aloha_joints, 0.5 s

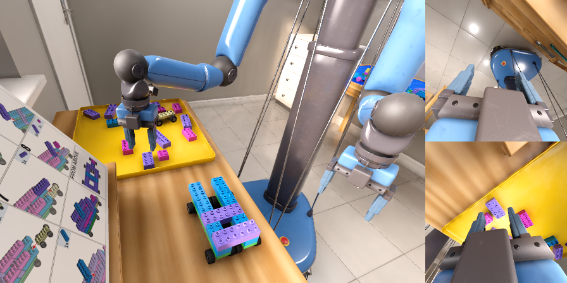R joints 2 16 91 0 -108 -42, 531 -228 89, 0 0 -100, 65 -76 0, 52. L joints 12 -20 132 0 -111 -12, 296 261 94, 0 0 -100, 0 -100 0, 94. Torso joints 664. Base. Camera 773 262 472, -61 -55 -57, -70 71 7
[0.207, -0.349, 2.297, -0.001, -1.946, -0.207, 1.00, 0.029, 0.285, 1.596, 0.003, -1.881, -0.741, 0.55, 0.664, 0.000, 0.000, 0.000]

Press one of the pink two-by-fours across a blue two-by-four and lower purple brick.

[0.208, -0.349, 2.297, -0.001, -1.945, -0.207, 1.00, 0.238, 0.306, 1.501, 0.000, -1.800, -1.283, 0.55, 0.664, 0.000, 0.000, 0.000]
